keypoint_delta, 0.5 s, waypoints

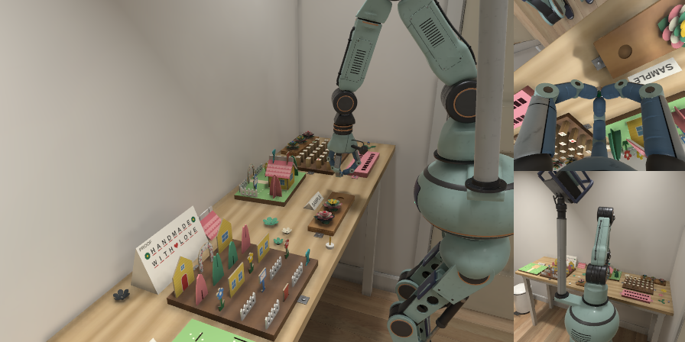R 254 540 1200, 1 100 3, -100 1 -5, 8, tips 0 -12 133, 10 6 132, -11 6 133. Base. Camera 616, -2 39 92, 100 5 0

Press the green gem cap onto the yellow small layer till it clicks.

R437502400489500493506500494t500503498i498499498m503497497 B500500500
